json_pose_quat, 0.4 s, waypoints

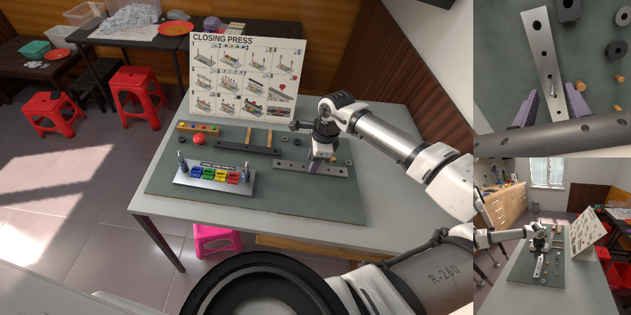R 726 -84 848, 0 0 -100, 99 14 0, 46. Base. Camera 243 22 1414, 60 18 -78, 29 -96 0
{"arm": {"position": [0.726, -0.084, 0.848], "rotation": [0.000, 0.657, 0.754, -0.002], "gripper": 0.046}, "base": [0.000, 0.000, 0.000]}

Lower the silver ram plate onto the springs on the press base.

{"arm": {"position": [0.725, -0.084, 0.821], "rotation": [0.000, 0.656, 0.754, -0.002]}}
